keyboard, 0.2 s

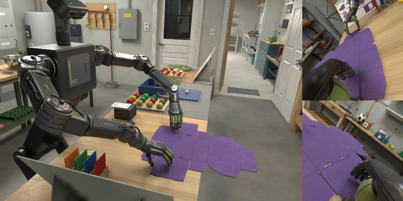R 56 594 848, 22 97 12, 97 -23 6, 56, tips 15 11 125, 21 82 125, 4 82 125, -12 83 121, -28 85 110. L 140 596 1205, -1 98 -17, -5 17 98, 57, tips 15 -11 125, 21 -83 125, 4 -83 125, -12 -83 122, -27 -82 111. Base. Camera 617, 1 34 94, 100 -3 0

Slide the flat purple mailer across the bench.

R> d4 s1 thumb 1 -1 -1 L> d4 s1 x1
